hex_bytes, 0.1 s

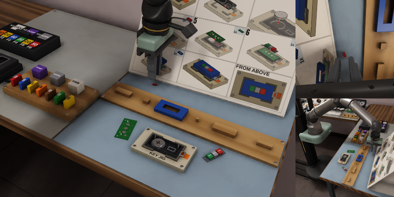R 31 471 723, 0 100 0, -45 0 -89, 16. Camera 510, 2 61 79, 100 -3 0

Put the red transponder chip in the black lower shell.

800800800800800800D9C
